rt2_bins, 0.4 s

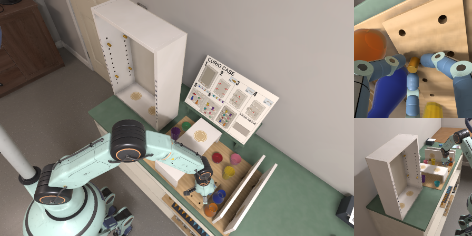R 397 -427 45, 4 -27 -96, 80 59 -14, 24, tips 0 -20 146, 18 10 147, -17 10 147. Base. Camera 57 -450 1071, 46 34 -82, 67 -74 7

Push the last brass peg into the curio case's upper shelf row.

0 128 128 127 128 128 128 230 128 132 128 124 126 128 132 126 128 128 128 128
